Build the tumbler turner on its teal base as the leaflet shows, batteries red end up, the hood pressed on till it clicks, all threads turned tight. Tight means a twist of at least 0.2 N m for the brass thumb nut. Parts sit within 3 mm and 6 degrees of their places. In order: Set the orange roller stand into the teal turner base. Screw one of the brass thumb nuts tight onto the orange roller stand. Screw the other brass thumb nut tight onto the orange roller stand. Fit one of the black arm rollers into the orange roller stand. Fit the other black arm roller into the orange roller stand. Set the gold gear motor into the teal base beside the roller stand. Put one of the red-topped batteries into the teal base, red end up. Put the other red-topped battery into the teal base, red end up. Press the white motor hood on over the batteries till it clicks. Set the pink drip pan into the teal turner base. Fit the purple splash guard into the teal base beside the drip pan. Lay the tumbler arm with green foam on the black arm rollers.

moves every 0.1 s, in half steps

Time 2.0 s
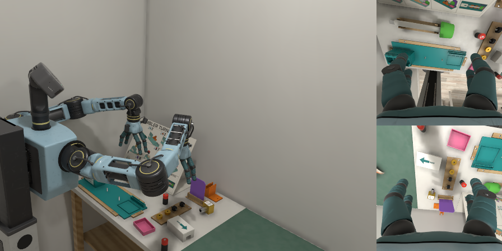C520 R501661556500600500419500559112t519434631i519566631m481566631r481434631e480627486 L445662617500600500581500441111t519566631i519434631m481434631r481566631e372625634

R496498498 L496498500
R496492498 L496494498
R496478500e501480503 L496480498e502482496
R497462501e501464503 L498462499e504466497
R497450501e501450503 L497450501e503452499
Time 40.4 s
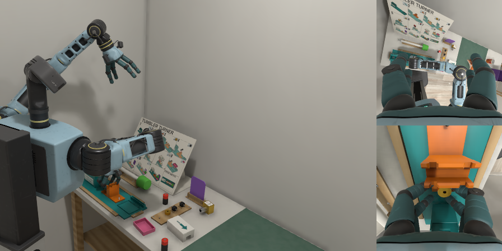C520 R417715613495600505431500428018t519485630i519520631m481520631r481481631e472630563 L435576612547587516581465453111t519566631i519434631m481434631r481566631e353581604

R472500546t500497501e459506527
R457498540e456504527
R440498512i500490499e462500523
R438500475i500485497e476496514
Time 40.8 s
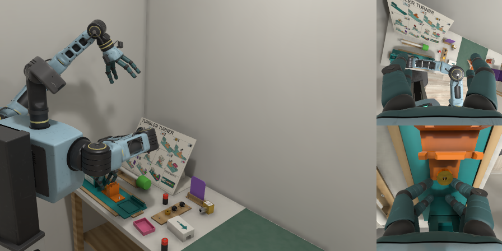C520 R410715618495600504431500428026t519481631i519524632m481520631r481481631e465631567 L435577613547587516581464454111t519566631i519434631m481434631r481566631e353581603

R464498449i500486497
R497498442i500496499
R525498448i500501500
R541500454t501507498
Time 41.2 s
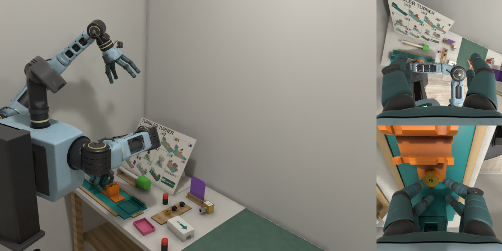C520 R409715611495600506432501427032t517469633i519517631m481520631r481481631e467629566 L435577614547587516581464454111t519566631i519434631m481434631r481566631e353581603

R556500483t502513497
R558500520t502517496
R534500547t501512497
R502500552t500502500
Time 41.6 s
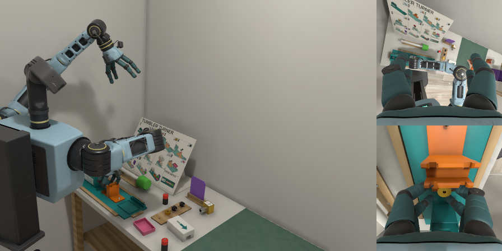C520 R417715613495600505431500428018t519485630i519520631m481520631r481481631e472629563 L435576612547587516581465453111t519566631i519434631m481434631r481566631e353581603

R473500548t500497501
R455498538e456506527
R440500512t500497501i500490499e462500523
R438500475i500484498e476494514
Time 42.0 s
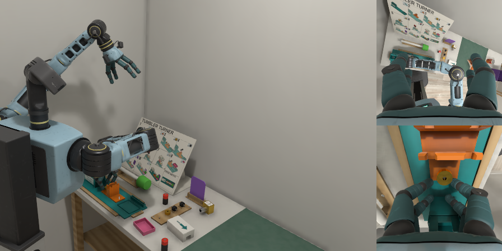C520 R410715618495600504431500428026t519482631i519524632m481520631r481481631e465631567 L435577613547587516581464454111t519566631i519434631m481434631r481566631e354581603

R464500449i500486498
R496498444i500496499
R525498448i500501500
R538500454t501507498
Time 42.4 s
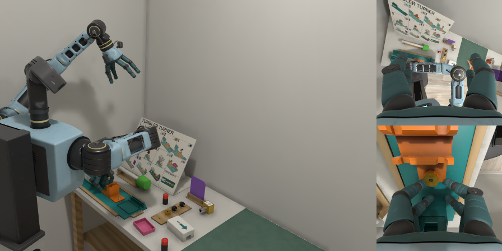C520 R409715611495600506432501427032t517469633i519517631m481520631r481481631e467629566 L435577614547587516581464454111t519566631i519434631m481434631r481566631e353581603

R541500474t501513497
R531500499t501517496
R519500515t501513496i500501500
R509500515t501508498
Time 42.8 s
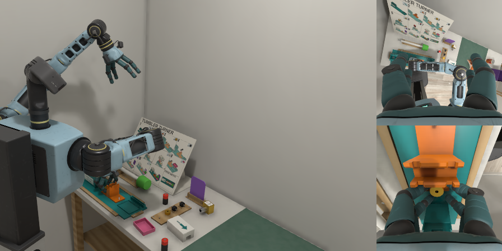C520 R414715610495600505431500428017t519485629i519519631m481520631r481481631e471629563 L435576612547587516581465453111t519566631i519434631m481434631r481566631e353581603

Rt500501500
Rt499496502
Rt499494502
hold
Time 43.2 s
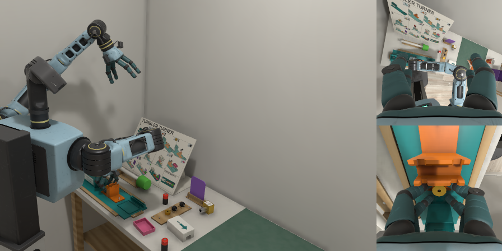C520 R415715611495600505431500428020t518482631i519519631m481520631r481481631e471629564 L435577612547587516581464453111t519566631i519434631m481434631r481566631e353581603

R501498498
R505500504
R508500509
R510500510
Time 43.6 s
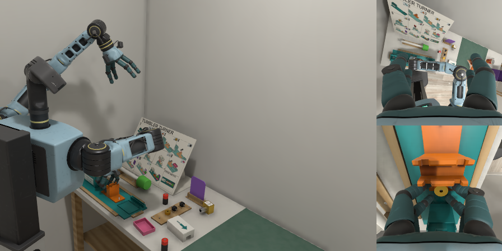C520 R415715612495600505431500428021t518481631i519519631m481520631r481481631e471629563 L435577613547587516581464453111t519566631i519434631m481434631r481566631e353581603

R507498511
R503498510
R499498512
R495500514
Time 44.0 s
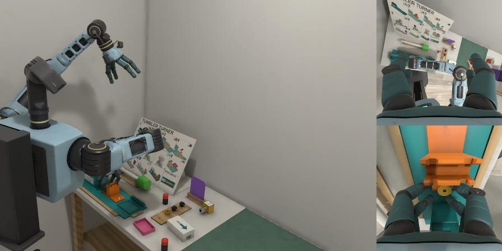C520 R416715614495600505431500428024t518481631i519521632m481520631r481481631e471629564 L435576612547587516581464453111t519566631i519434631m481434631r481566631e353581603

R490500513
R487498513i500496499
R485498513
R485500516i500492499
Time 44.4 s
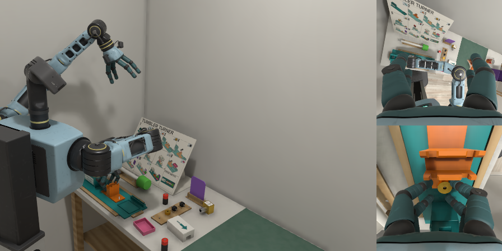C520 R415715615495600504431500428029t518481631i519526632m481520631r481481631e469630565 L436576612547587516581465453111t519566631i519434631m481434631r481566631e353581603

R485500516i500489498e485498509
R488500516i500487497
R489500514i500484497
R489500511i500483496
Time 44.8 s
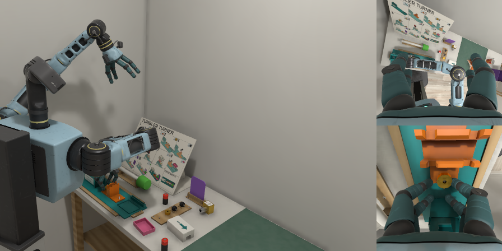C520 R412715617495600504431500428030t518481631i519527633m481520631r481481631e467630566 L435576612547587516581464454111t519566631i519434631m481434631r481566631e353581603

R488500509i500481495
R488500506i500481495
R487500500i500481494
R488498496i500483494
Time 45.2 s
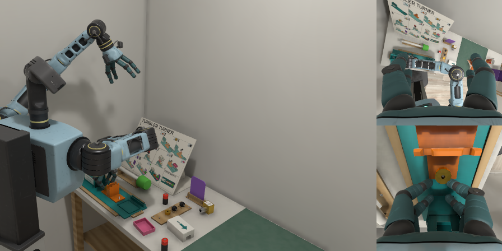C520 R410715618495600505431500428021t518481631i519518631m481520631r481481631e465630567 L435577613547587516581464454111t519566631i519434631m481434631r481566631e353581603

R490498490
R491498488
R491498488
R490498487i500495498
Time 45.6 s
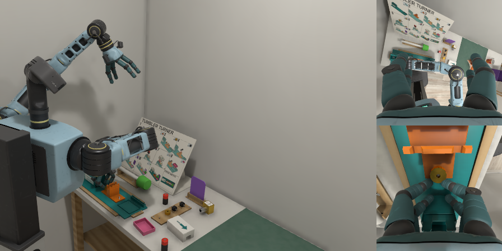C520 R409715616495600505431500428012t518481631i519510628m481520631r481481631e465630567 L435577613547587516581464454111t519566631i519434631m481434631r481566631e353581603

R490498487i500498499
R488498486i500501501
R492498484i500505502
R495500484i500509503
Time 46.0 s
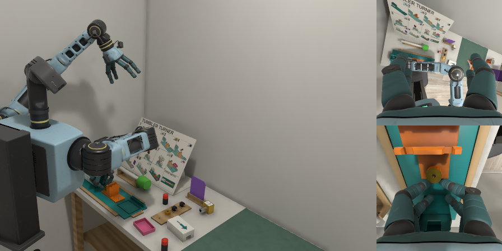C520 R407715615495600505431500428014t518479632i519510628m481520631r481481631e465630568 L435577613547587516581464453111t519566631i519434631m481434631r481566631e353581603

R501500483i500509503
R503500482t501503499
R506500482t501505499
R510500480
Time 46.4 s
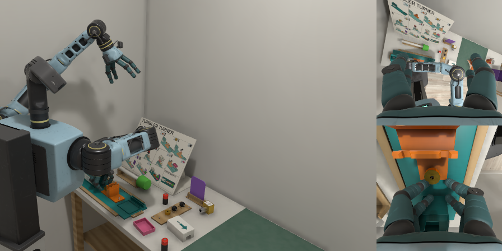C520 R408715613495600505432500427026t518476632i519518631m481520631r481481631e466630567 L435577613547587516581464454111t519566631i519434631m481434631r481566631e353581603

R513500480t502508498
R514500478t502510498
R513500477t502513497
R510500477t502515496
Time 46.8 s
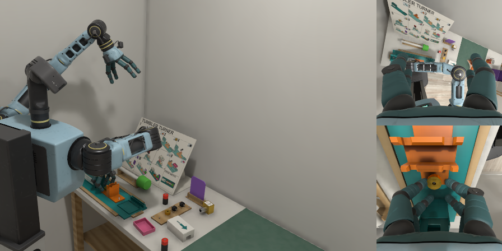C520 R410715611495600505432501427029t519473633i519518631m481520631r481481631e468629566 L435577613547587516581464454111t519566631i519434631m481434631r481566631e353581603

R509500479t501517496
R507500485t500518495
R507500488t500517495e505496496
R508500493t499515495
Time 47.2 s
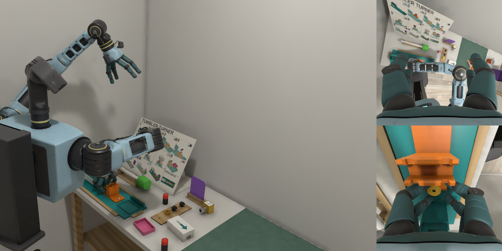C520 R413715609495600505431500428017t520485630i519518631m481520631r481481631e470629564 L436576612547587516581465453111t519566631i519434631m481434631r481566631e353581603

R507498501
R508498506t499505498
R510498510t499501500
R510498510t499498501
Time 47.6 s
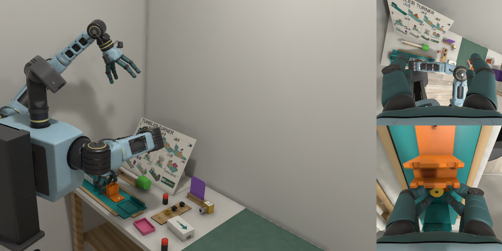C520 R414715610495600505431500428011t519491628i519518631m481520631r481481631e471628564 L435577612547587516581464454111t519566631i519434631m481434631r481566631e353581604

R510500510t499495502
R510500510t499493503
R510500510t500492503
R508498509
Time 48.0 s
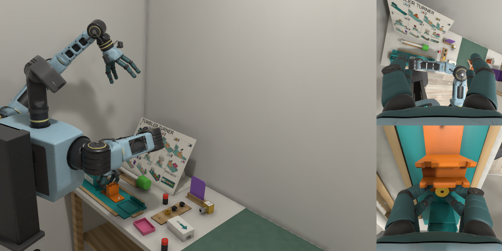C520 R416715612495600505431500428019t518484631i519518631m481520631r481481631e471629564 L435577612547587516581464454111t519566631i519434631m481434631r481566631e353581604

R504498511
R499498512t500498500
R495500514
R490500513
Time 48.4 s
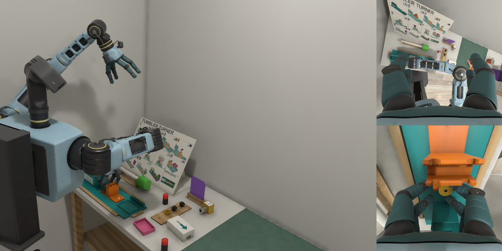C520 R416715614495600504431500428024t518481631i519522632m481520631r481481631e470629564 L435576612547587516581465453111t519566631i519434631m481434631r481566631e353581604

R487500513
R485500516i500496499
R484500518i500493498
R484500518i500491498
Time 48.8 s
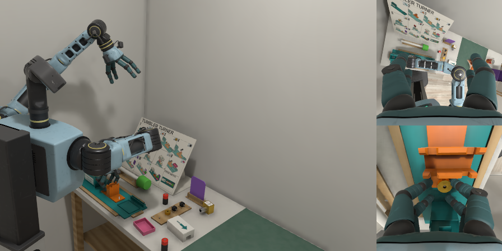C520 R414715615495600504431499427030t518481631i519527632m481520631r481481631e469630565 L435576612547587516581464453111t519566631i519434631m481434631r481566631e353581604

R485500516i500488497
R489500514i500485497
R489498511i500484496
R488498509i500482496
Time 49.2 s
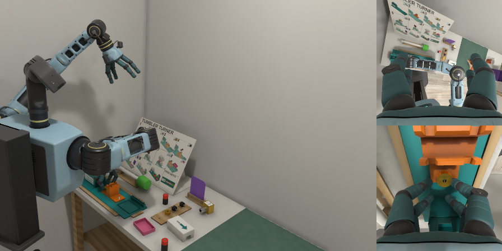C520 R412715617495600504431499428029t518481631i519526632m481520631r481481631e466630566 L435577612547587516581464454111t519566631i519434631m481434631r481566631e353581604

R487498507i500481495
R489498501i500482495
R490498497i500484495
R492498491
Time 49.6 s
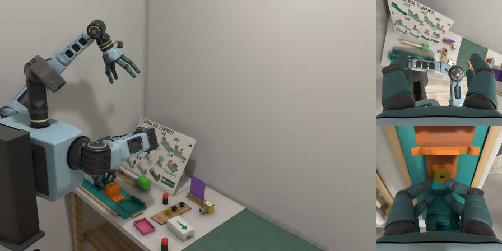C520 R410715618495600505431500428019t518481631i519516630m481520631r481481631e465631567 L435577613547587516581464454111t519566631i519434631m481434631r481566631e353581604

R491498488
R491498488i500492497
R490498487
R490498487i500497499
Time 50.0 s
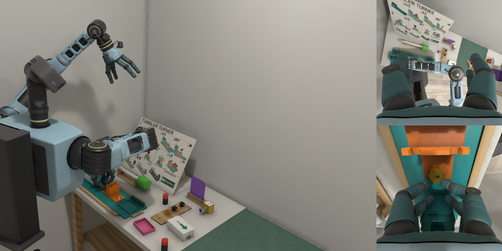C520 R408715616495600505431500428013t518481631i519510628m481520631r481481631e465630567 L435577613547587516581464453111t519566631i519434631m481434631r481566631e353581604

R488498486i500500499
R491500485i500503501e499492502
R495500484i500508503
R501500483i500509503
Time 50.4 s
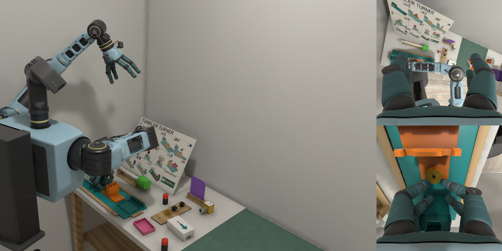C520 R407715614495600505431500428019t518478632i519513630m481520631r481481631e465629568 L435577613547587516581464454111t519566631i519434631m481434631r481566631e353581603

R503498482t501504499
R506500482
R509500482t501507499
R512500479t501508498
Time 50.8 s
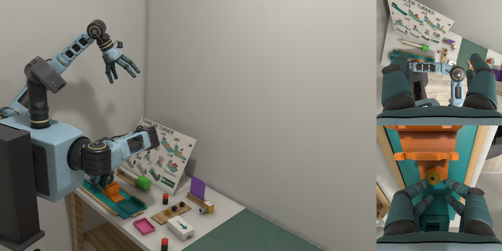C520 R408715613495600505432501427027t518475633i519518631m481520631r481481631e466629567 L435577613547587516581464454111t519566631i519434631m481434631r481566631e353581603

R513500477t501510498
R513502477t502512497
R510502477t502515496
R509500479t501517496
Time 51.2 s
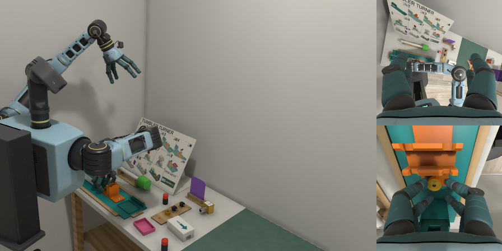C520 R411715611495600505432501427029t519473633i519518631m481520631r481481631e468628565 L436577613547587516581464453111t519566631i519434631m481434631r481566631e353581603

R508500483t501518495
R507500488t500517495
R505500494t499515495
R507498501t499510496
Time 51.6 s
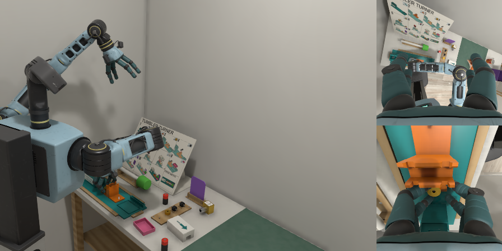C520 R413715609495600505431500428014t520488629i519519631m481520631r481481631e470628564 L435576612547587516581464453111t519566631i519434631m481434631r481566631e353581603

R508498506t499505498
R508498509t499501500
R510498510t499498501
R510500510t499495502
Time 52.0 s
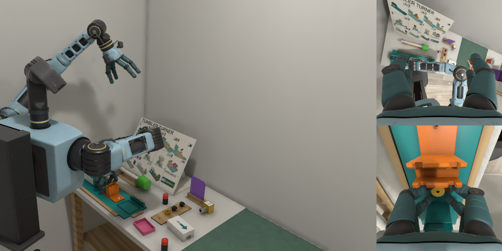C520 R414715610495600505431500428012t519490628i519519631m481520631r481481631e471628564 L435577612547587516581464453111t519566631i519434631m481434631r481566631e353581603

R510500510t499494502
R510500510t500493503
R508498509t500494502
R504498511
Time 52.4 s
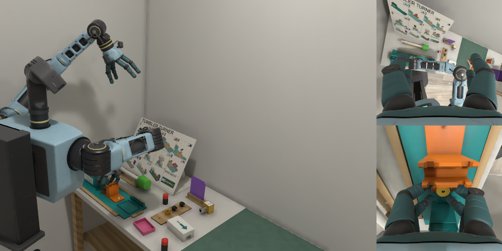C520 R416715612495600505431500428019t518483631i519519631m481520631r481481631e471629564 L435577612547587516581464453111t519566631i519434631m481434631r481566631e353581603

R500498510
R496500512t500499500
R493500512
R489500514
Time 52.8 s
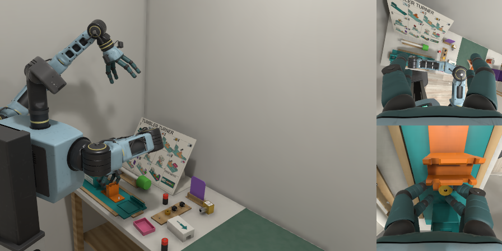C520 R416715614495600504431500428024t518481631i519522632m481520631r481481631e470629564 L436576612547587516581465453111t519566631i519434631m481434631r481566631e353581603

R485498516
R484498518i500495499
R484500518i500492499
R482500519i500490498
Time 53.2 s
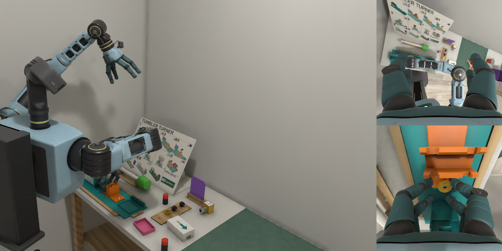C520 R415715615495600504431499427029t518481631i519527632m481520631r481481631e468630565 L436576612547587516581465453111t519566631i519434631m481434631r481566631e353581603

R482500519i500487497
R482498517i500484497
R483498515i500482496
R485500509i500481495
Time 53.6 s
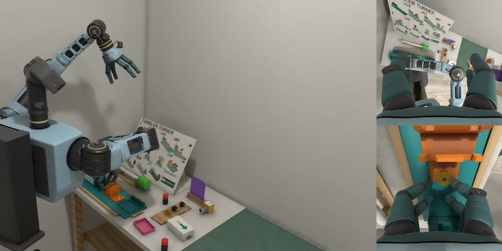C520 R411715618495600504431500428027t518481631i519524633m481520631r481481631e466630567 L435577613547587516581464454111t519566631i519434631m481434631r481566631e353581603

R488500503i500482495
R490498497i500484495
R491498493i500486495
R490498490
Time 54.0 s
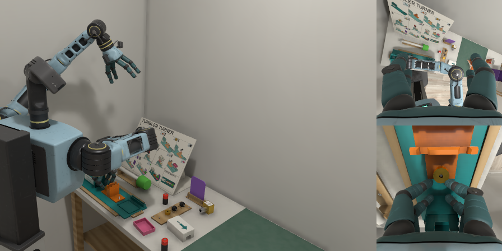C520 R410715617495600505431500428018t518481631i519516630m481520631r481481631e465631567 L435576612547587516581464453111t519566631i519434631m481434631r481566631e353581603

R491498488e495492504
R490498487i500493497
R490498487i500496498
R490498487i500499499
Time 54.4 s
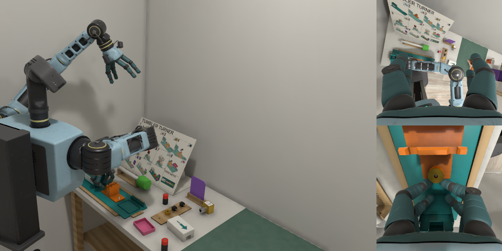C520 R408715616495600505431500428012t518481631i519509628m481520631r481481631e464629568 L435577613547587516581464453111t519566631i519434631m481434631r481566631e353581604

R491498485i500503501
R495498484i500508503
R498498483i500509503
R503500482
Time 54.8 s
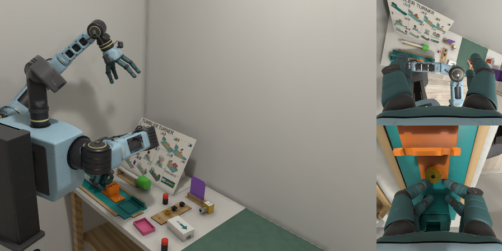C520 R407715614495600505431500427022t518478632i519516630m481520631r481481631e465629567 L435577613547587516581464454111t519566631i519434631m481434631r481566631e353581604

R506500482t501504499
R509500482
R512500481t502507499
R514500478t502509498
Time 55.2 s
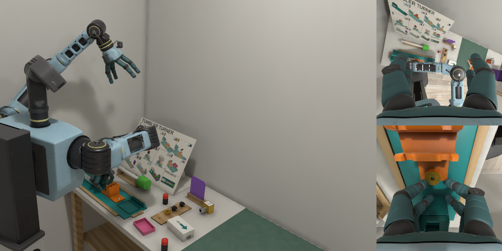C520 R408715613495600505432500427028t517474633i519518631m481520631r481481631e466629567 L435577613547587516581464454111t519566631i519434631m481434631r481566631e353581604

R516500477t502511498
R514502475t502513497
R514502475t503515496
R513502477t503516496
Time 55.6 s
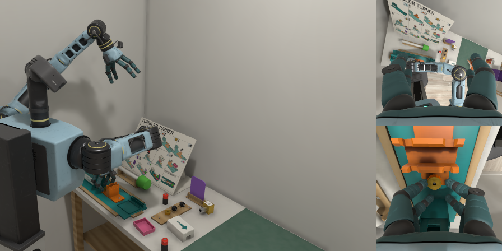C520 R410715612495600506432501427029t517473633i519519631m481520631r481481631e468628565 L435577613547587516581464454111t519566631i519434631m481434631r481566631e353581604

R514500478t503518495
R512498484t502518494
R509498495t500516495
R506498505t500510496
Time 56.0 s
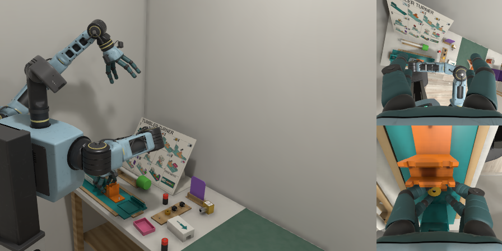C520 R413715609495600505431500427012t521490628i519519631m481520631r481481631e471628564 L435576612547587516581465453111t519566631i519434631m481434631r481566631e353581604

R507500511t500503499
R510500510t500499500
R510498510t499496502
R511498509t499493502
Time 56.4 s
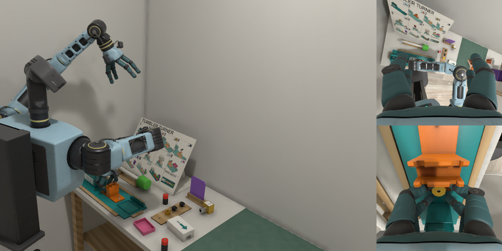C520 R415715611495600505431500428012t520490628i519519631m481520631r481481631e471628564 L435577613547587516581464454111t519566631i519434631m481434631r481566631e353581604

R511498509t498491503
R510500510
R504500511t499495502
R500500513
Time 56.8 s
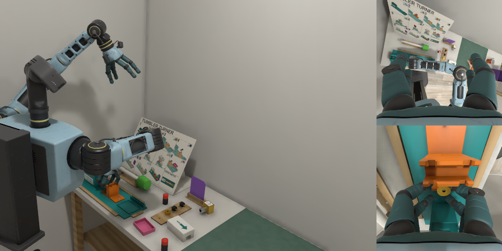C520 R416715613495600505431500428020t519482631i519519631m481520631r481481631e471629564 L435577612547587516581464453111t519566631i519434631m481434631r481566631e353581604

R497498513
R493498512i500499500
R490500513
R486500515i500496500
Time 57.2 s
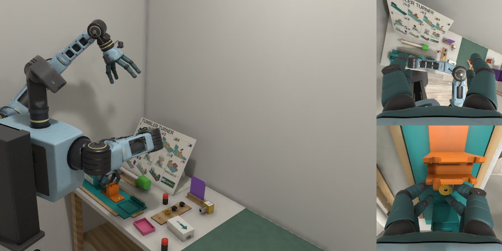C520 R416715614495600504431500428025t519481631i519523632m481520631r481481631e470629564 L436576612547587516581465453111t519566631i519434631m481434631r481566631e353581604

R482500517
R480498520i500494499
R477498520i500493499
R497500500i500491499
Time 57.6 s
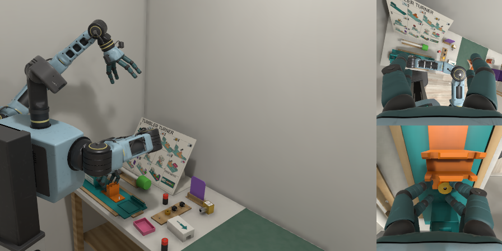C520 R415715614496600503432499427027t519481631i519525632m481520631r481481631e468630565 L436576611547587516581465453111t519566631i519434631m481434631r481566631e353581604

R500500500503502500500i500489498
Ri500488498
Ri500488497
Ri500487497
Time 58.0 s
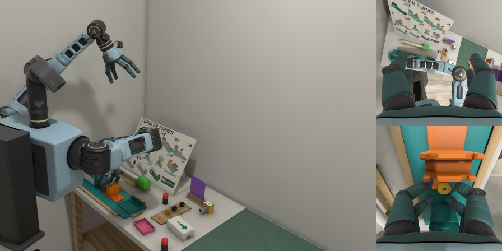C520 R416715614496600504432500427026t519481631i519524632m481520631r481481631e469630565 L435576612547587516581464454111t519566631i519434631m481434631r481566631e353581604

Ri500486496
R493498499t500494500i500492497m500505500r500495500
R485498491i500493496
R480498490503496502500
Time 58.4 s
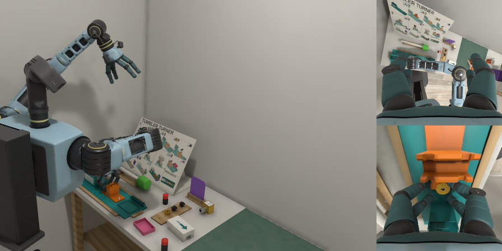C520 R415715613496600504431500427027t519477631i519520631m481523631r481477631e469629565 L435577612547587516581464454111t519566631i519434631m481434631r481566631e353581604

R479498491505488504500
R482498497505480506500i500498498
R486498499505476506500i500500499
R490498500505476506500i500502500
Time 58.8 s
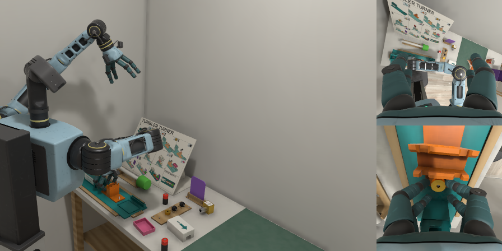C520 R412715613492599506439500420027t519475631i519518629m481525631r481476631e470630564 L435576612547587516581464453111t519566631i519434631m481434631r481566631e353581604

R493498499505474506500i500503501
R493498499505474506500i500505502
R494498498505474506500i500505502
R494498498504478505500
